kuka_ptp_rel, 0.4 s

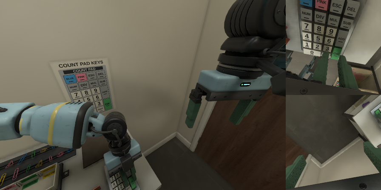R joints 143 45 -71 116 -60 112 -100, 385 -197 305, 0 0 -100, 0 100 0, 110. L joints 132 22 -108 110 -63 67 104, 376 25 56, -33 -17 -93, 45 -89 0, 19. Torso joints 348. Base. Camera 224 -8 475, 87 -8 -49, -9 -100 0

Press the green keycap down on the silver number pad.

R: PTP_REL {A1 0.01, A2 -0.06, A3 -0.01, A4 -0.06, A5 -0.01, A6 0.01, A7 0.00}
L: PTP_REL {A1 7.65, A2 3.49, A3 1.94, A4 -1.08, A5 3.24, A6 6.80, A7 -2.71}
L: GRIP(63.1)
